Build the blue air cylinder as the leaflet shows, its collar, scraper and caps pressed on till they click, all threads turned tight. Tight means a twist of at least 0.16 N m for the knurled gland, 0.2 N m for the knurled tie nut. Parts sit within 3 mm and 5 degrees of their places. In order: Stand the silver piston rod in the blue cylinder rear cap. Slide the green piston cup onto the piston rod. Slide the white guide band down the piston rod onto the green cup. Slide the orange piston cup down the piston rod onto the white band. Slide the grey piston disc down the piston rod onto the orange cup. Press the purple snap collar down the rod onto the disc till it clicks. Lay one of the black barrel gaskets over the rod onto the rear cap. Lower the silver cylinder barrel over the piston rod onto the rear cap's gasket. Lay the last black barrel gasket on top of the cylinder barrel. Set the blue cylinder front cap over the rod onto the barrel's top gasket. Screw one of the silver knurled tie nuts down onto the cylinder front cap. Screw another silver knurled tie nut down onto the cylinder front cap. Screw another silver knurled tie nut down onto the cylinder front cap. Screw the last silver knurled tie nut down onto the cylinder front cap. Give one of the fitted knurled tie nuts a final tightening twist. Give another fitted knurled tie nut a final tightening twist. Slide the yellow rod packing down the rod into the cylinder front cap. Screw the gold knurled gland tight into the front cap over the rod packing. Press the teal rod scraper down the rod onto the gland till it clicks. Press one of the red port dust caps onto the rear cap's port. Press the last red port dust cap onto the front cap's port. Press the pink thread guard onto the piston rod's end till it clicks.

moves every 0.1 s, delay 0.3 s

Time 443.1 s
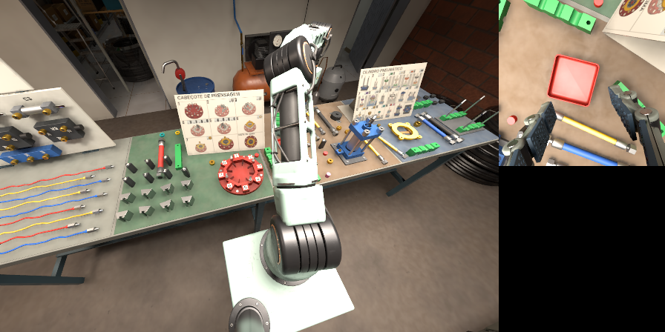C554 R554619417491599487418500557071e522543346

B500539500
B500538500
B500537500
B499536501
B499535501
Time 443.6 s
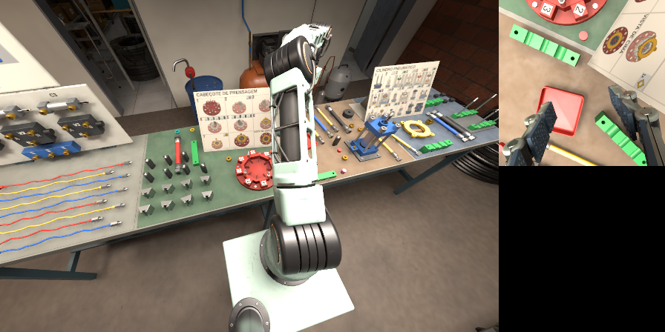C554 R554619417491599488418500557071e521543346

B500534500
B500531500
B500529500
B500527501
B500524501
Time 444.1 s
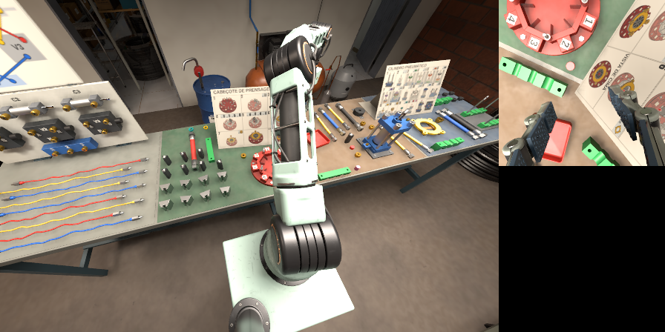C554 R554619417491599488418500557071e522543346

B500521500
B500518500
B499515500
B499512500
B500508500
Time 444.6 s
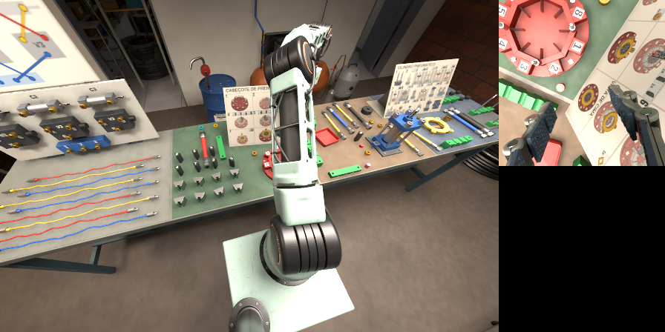C554 R554619417491599488418500557071e523543346

B500505500
hold
hold
hold
hold
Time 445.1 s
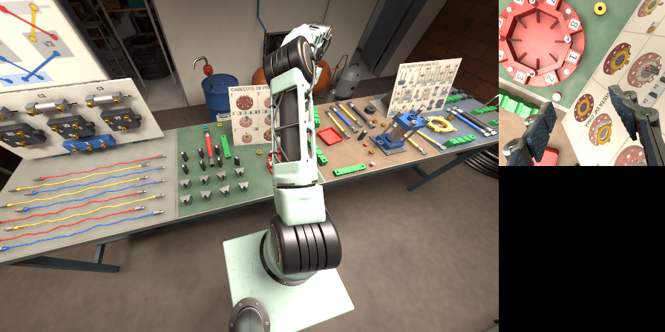C554 R554619417491599487418500557071e523543346

hold
R493493497499491500500
R485485495499482501500
R475477492498472501500
R470471490498464501500
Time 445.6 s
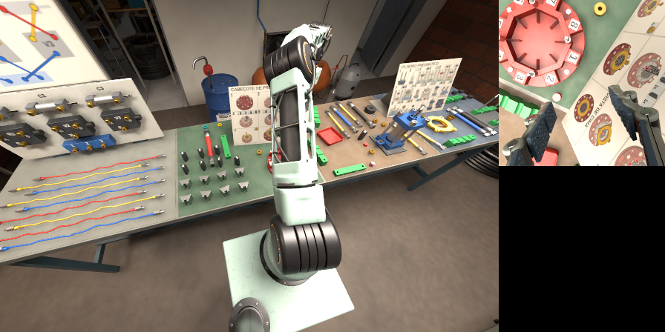C554 R554619417491599487417500556071e523542346

R466470489497460500500
R465470490496459500500
R461474493496458500500
R460480497497458500500
R458486501497458499500e475500494
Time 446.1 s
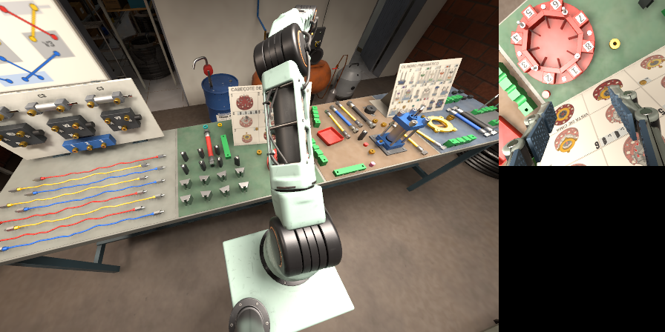C554 R539605412501598481400500498071e514535340

R456491505497457498500e473504496
R454497509497459497500
R452502512498458498500
R451506515498458498500
R449507516499458497500
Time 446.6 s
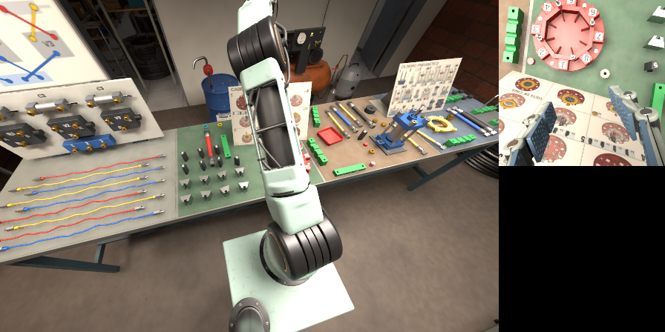C554 R516596412519597483431501427071e501534336

R449508517500458497500
R449507517500458497500
R449507517500457497500
R449508517501458498500
R448507517502457499500
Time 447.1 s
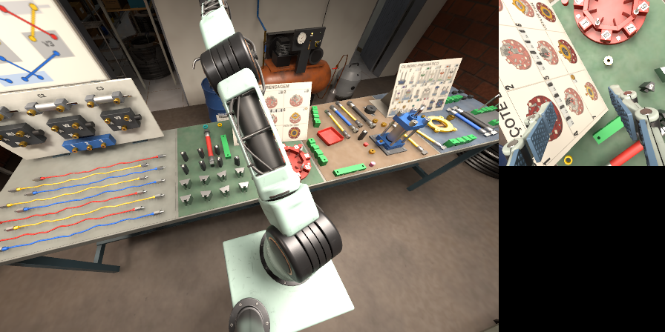C554 R489599420532595501503500400071e489540335

R449507517502458498500
R449507517503458498500e487499491
R449510518503457499500e490499493
R453517519503458500500
R461527522503461500500
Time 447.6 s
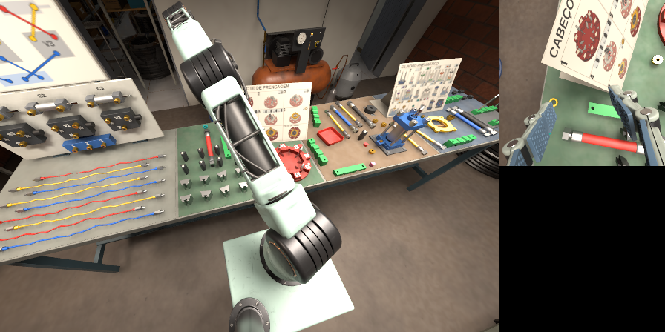C554 R461603429526593527574499432071e481542331

R478539524503469501500
R494547524502478501500
R510550521501489501500
R519551519
R522548516
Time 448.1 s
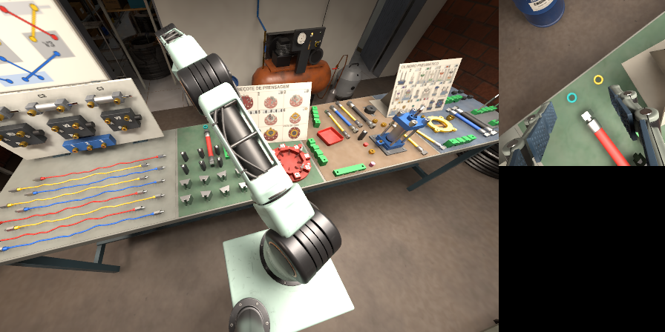C554 R442618440503591541600499494071e481548335

R521544515501500501500
R517535512
R513528509
R509519506
R506512504
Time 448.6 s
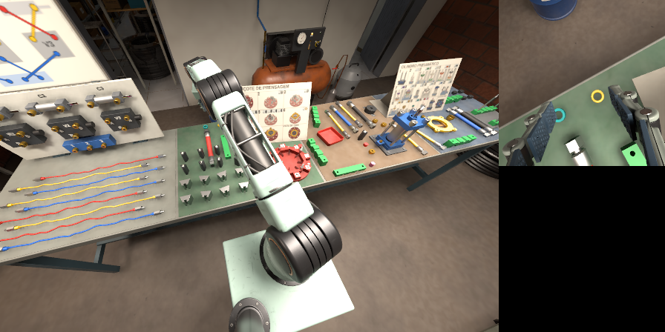C554 R451643449500591542600500501071e486558342

R503505502
hold
hold
R500509500500500500466
R500518500
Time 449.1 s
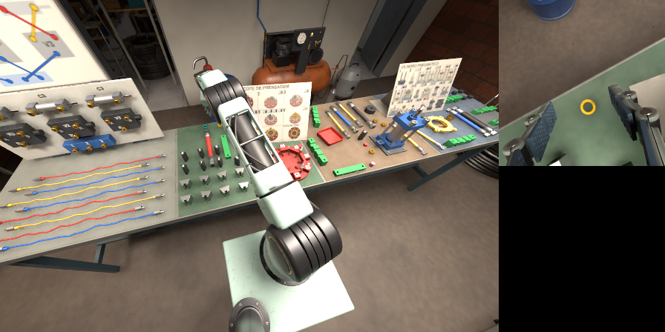C554 R454650452500591542600500501071e487562344

R501524500
R500524500
R500524500
R500522500
R500517500
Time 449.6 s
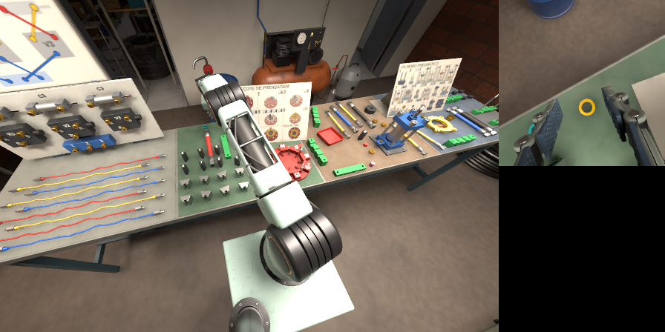C554 R454658452500591542600500501042e486567346

R500510500
R500505500
hold
hold
hold
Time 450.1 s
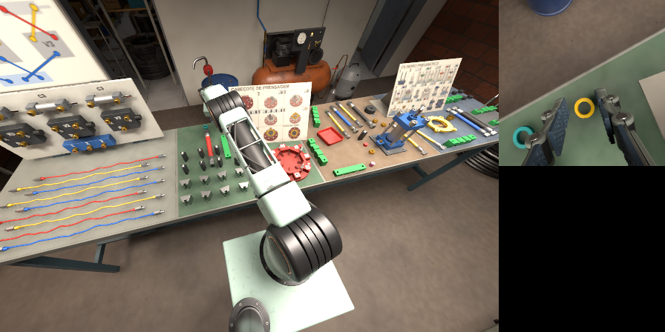C554 R454667452500591542600500501037e486572347

R500500500500501500481
R500500500
hold
hold
hold
hold
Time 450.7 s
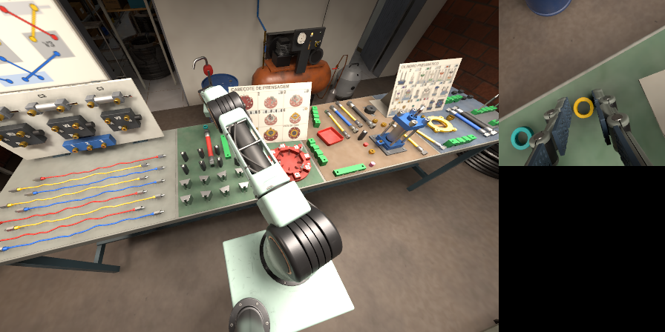C554 R454667452500591542600500500026e486572347

R500500500500500500490
hold
hold
hold
hold
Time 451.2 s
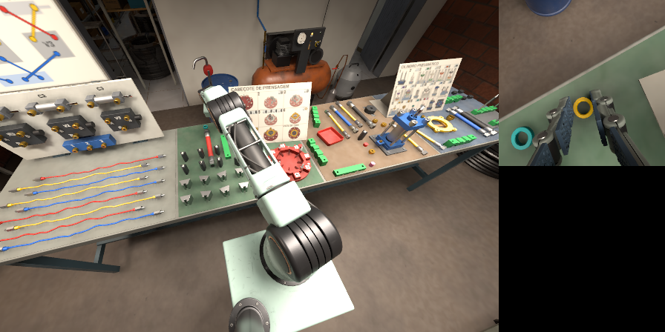C554 R454667452500591542600500500025e486572347

hold
R500488500
R500475499
R499461496500501500500e496473491
R498456490500504500500
R496457476500509499500
R495461463500515499500
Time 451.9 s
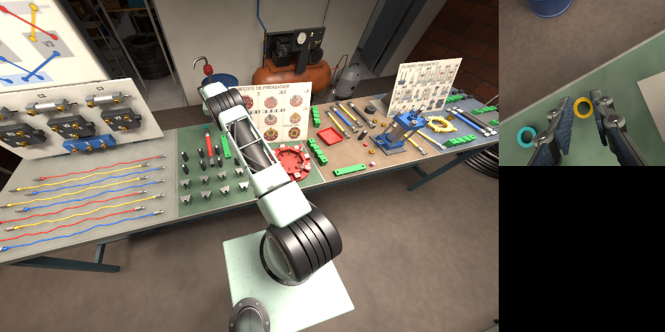C554 R454660451500590543600500500025e485565345

R495466456499518499500
R495468452499520499500
R498471452499520499500
R501471450499520499500
R508473450499520499500
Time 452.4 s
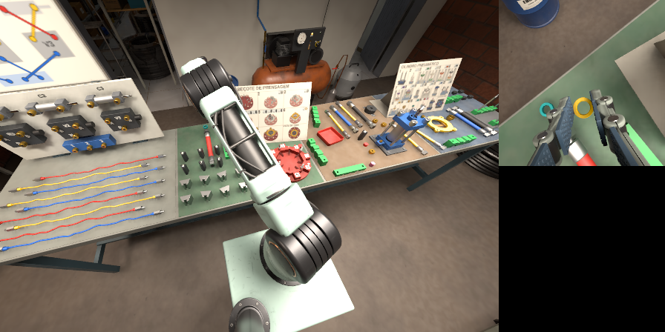C554 R452639435509590542597501477025e477542328

R514476451499520499500
R521479453499519499500e499475465
R526480453499518499500e502475466
R528484457499517499500e507478471
R528487462499515499500e509481476
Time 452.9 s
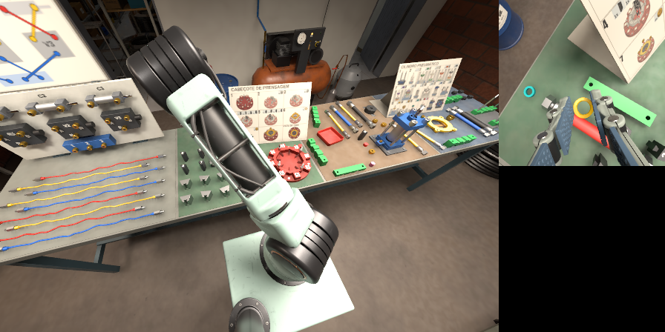C554 R456624408523590536583501444025e474526308

R525490469499512499500
R519492476499510499500
R513496483499507499500
R508497489499504499500
R504498495
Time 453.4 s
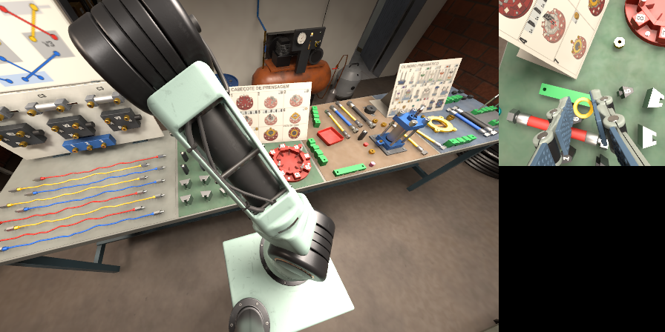C554 R470617388531591528566501425025e479515295

R502500499500501500500
hold
hold
hold
R499500500 B500499500
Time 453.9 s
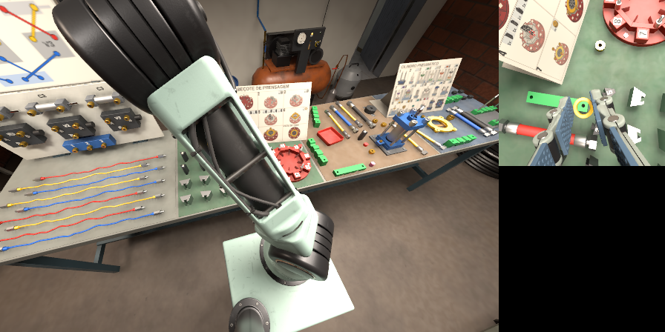C554 R473616384534591526561500421025e480514293

B500498500
B500496500
B500494500
B500492500
B500491500
B500490500
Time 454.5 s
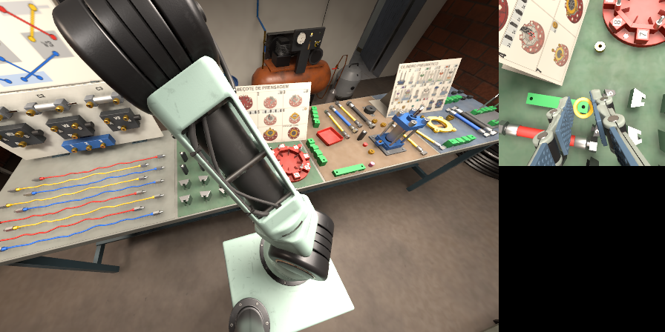C554 R473616384534591526561500421025e480514293

B500488500
B500487500
B500485500
B500483500
B500482500
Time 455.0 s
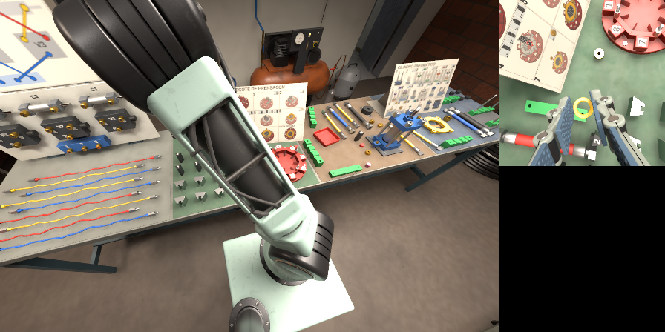C554 R473616384534591526561500421025e480514293

B500481500
B500479500
B500477500
B500476500
B500475501
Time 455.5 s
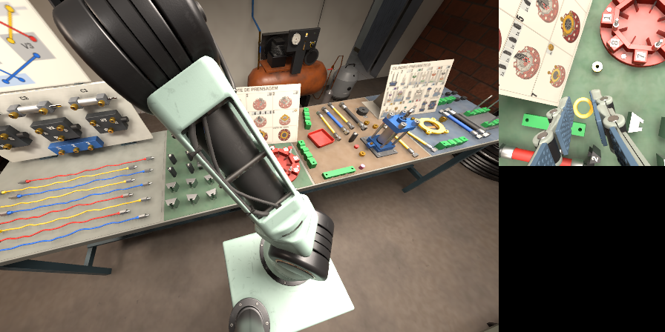C554 R473616384534591526561500421025e480514293

B500474501
B500473500
B500471500
B500470500
B500469500
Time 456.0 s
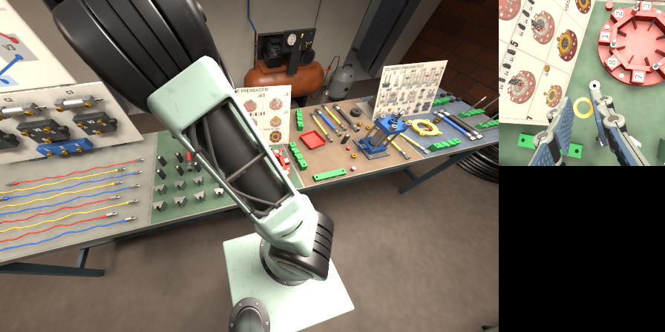C554 R473616384534591526561500421025e480514293

B500468500
B500467500
B500466500
B500465500
B500464500
